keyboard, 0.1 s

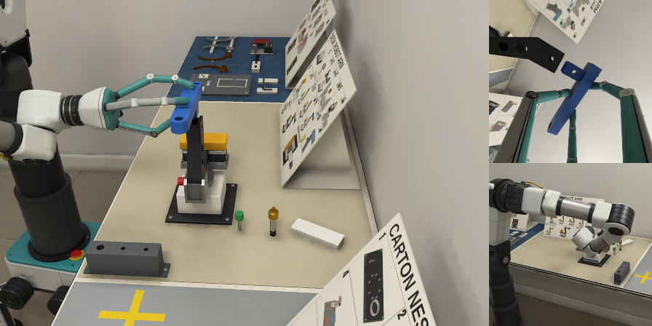R -113 396 803, 100 -6 -6, -5 -100 4, 47, tips 0 -5 199, 34 26 200, -34 25 200. Base. Camera 686, -1 55 84, 100 1 0

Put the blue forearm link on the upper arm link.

> f3 x4
